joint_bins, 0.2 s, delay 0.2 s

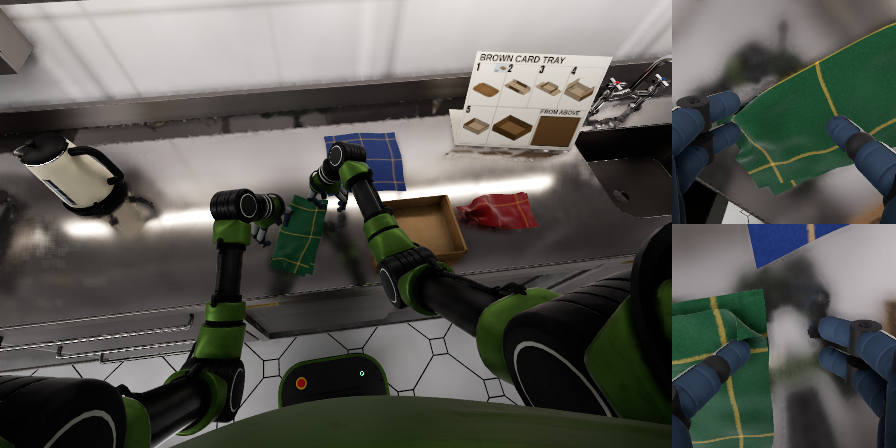R joints -12 25 68 32 -79 112, 617 -67 26, -3 -10 -100, -22 -97 10, 46, tips 0 -32 145, 12 31 146, -12 31 147. L joints -10 3 107 24 -77 137, 519 102 81, 4 4 -100, 60 -80 0, 57, tips 0 38 146, 12 -37 147, -12 -37 147. Torso joints 760. Base. Camera 99 -9 847, 48 -7 -88, -15 -99 0

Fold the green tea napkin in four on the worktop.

128 128 128 128 128 128 92 128 128 128 128 128 128 128 128 128 127 131 124 123 132 143 118 128 128 128 128 128 128 128 128 128 128 128 128 128
